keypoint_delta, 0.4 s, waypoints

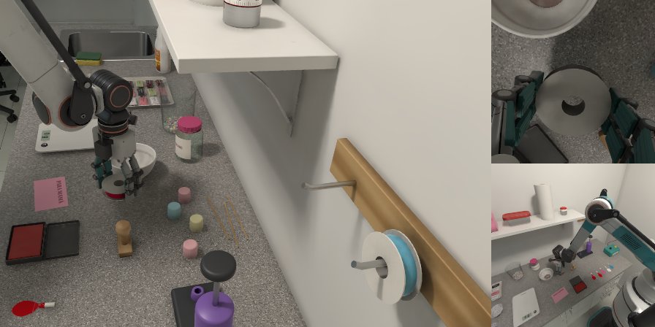R -248 664 824, 0 100 0, 88 0 -47, 77. Camera 738, 5 57 82, 100 -9 0

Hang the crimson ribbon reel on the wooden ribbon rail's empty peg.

R499379426545502533522492515
